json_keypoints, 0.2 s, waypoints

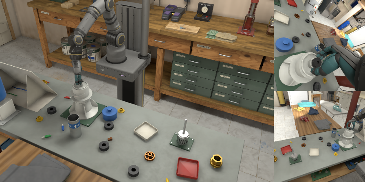R 501 23 228, -9 -6 -99, 87 48 -10, 38, tips 12 14 104, 20 64 105, 5 65 105. Base. Camera 1407 796 1014, -73 -34 -60, -44 90 2
{"arm": {"points": [511.4, 30.4, 347.3, 476.0, 9.3, 230.9, 526.4, 36.8, 224.9], "thumb": [12.1, 14.2, 104.4], "index": [19.8, 64.2, 105.2], "middle": [5.3, 64.9, 105.0]}, "base": [0.0, 0.0, 0.000]}

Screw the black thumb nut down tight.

{"arm": {"points": [507.1, 34.5, 348.1, 490.4, -1.9, 231.3, 514.6, 50.5, 226.0], "thumb": [12.2, 14.1, 104.4], "index": [19.8, 64.5, 105.1], "middle": [5.6, 65.5, 104.8]}}
